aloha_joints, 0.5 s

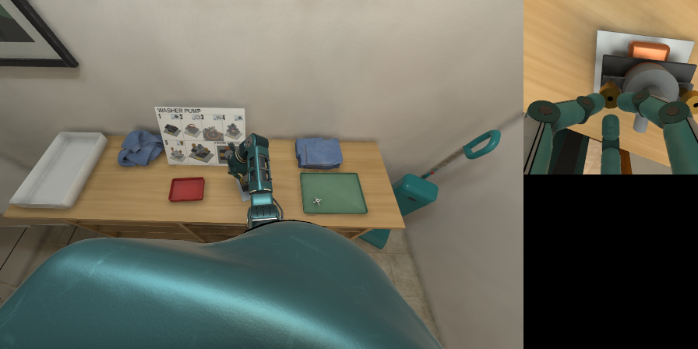R joints -29 26 74 39 -93 103, 441 281 129, -1 -1 -100, 35 -94 1, 16, tips 0 -16 152, 14 8 153, -14 8 153. Torso joints 827. Base. Camera 90 27 885, 46 21 -87, 41 -91 0
[-0.510, 0.452, 1.293, 0.685, -1.616, 1.801, 0.11, 0.000, -0.016, 0.152, 0.014, 0.008, 0.153, -0.014, 0.008, 0.153, 0.827, 0.000, 0.000, 0.000]

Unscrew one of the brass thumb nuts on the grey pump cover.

[-0.611, 0.286, 1.555, 0.240, -1.186, 2.780, 0.01, 0.000, -0.009, 0.150, 0.004, 0.003, 0.148, -0.005, 0.003, 0.148, 0.827, 0.000, 0.000, 0.000]
